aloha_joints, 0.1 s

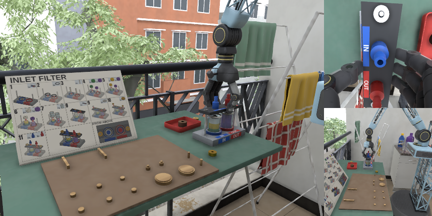R joints 0 36 1 117 -2 27 -5, 635 12 135, -1 -1 -100, 99 15 -1, 52, tips 0 -38 175, 30 37 178, 0 37 178, -30 37 178. Torso joints 586. Base. Camera -64 698 386, 83 -48 -27, -50 -87 2
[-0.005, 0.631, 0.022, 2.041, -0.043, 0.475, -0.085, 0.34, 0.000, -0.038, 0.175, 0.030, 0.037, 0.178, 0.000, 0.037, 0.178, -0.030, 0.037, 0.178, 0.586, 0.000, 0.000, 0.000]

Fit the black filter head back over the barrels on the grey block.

[-0.006, 0.634, 0.021, 2.042, -0.043, 0.470, -0.085, 0.24, 0.000, -0.010, 0.167, 0.030, 0.020, 0.174, 0.000, 0.020, 0.174, -0.030, 0.021, 0.174, 0.586, 0.000, 0.000, 0.000]
